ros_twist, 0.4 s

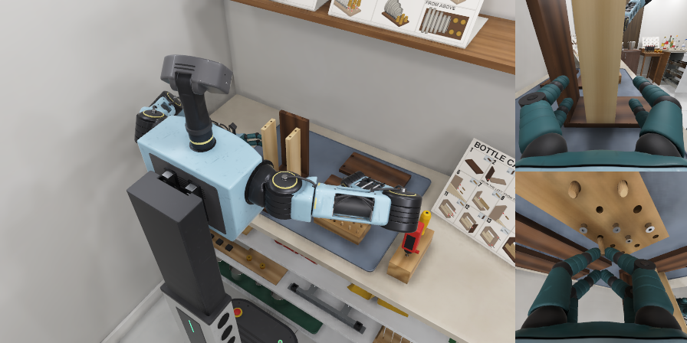R 445 -210 94, 36 35 -86, -70 72 0, 3, tips 18 -8 131, 19 12 132, -19 5 131, -19 -7 130. L 454 163 135, 3 -100 1, -100 -3 -2, 86, tips 19 51 131, 19 -52 131, -19 -51 131, -19 51 131. Base. Camera -506 -671 1291, 53 47 -71, 60 -80 -8

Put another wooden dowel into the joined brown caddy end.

right_twist: {linear: {x: -0.139, y: 0.090, z: 0.028}, angular: {x: 0.00, y: 0.00, z: 0.05}}
right_gripper: {position: 0.000}
right_thumb: {thumb_x: 0.000, thumb_y: 0.000, thumb_z: 0.000}
right_index: {index_x: 0.000, index_y: 0.000, index_z: 0.000}
right_middle: {middle_x: 0.000, middle_y: 0.000, middle_z: 0.000}
right_ring: {ring_x: 0.000, ring_y: 0.000, ring_z: 0.000}
left_twist: {linear: {x: 0.000, y: 0.000, z: 0.000}, angular: {x: 0.00, y: 0.00, z: 0.00}}
left_gripper: {position: 0.087}
left_thumb: {thumb_x: 0.000, thumb_y: 0.000, thumb_z: 0.000}
left_index: {index_x: 0.000, index_y: 0.000, index_z: 0.000}
left_middle: {middle_x: 0.000, middle_y: 0.000, middle_z: 0.000}
left_ring: {ring_x: 0.000, ring_y: 0.000, ring_z: 0.000}
cmd_vel: {linear: {x: 0.000, y: 0.000}, angular: {z: 0.000}}
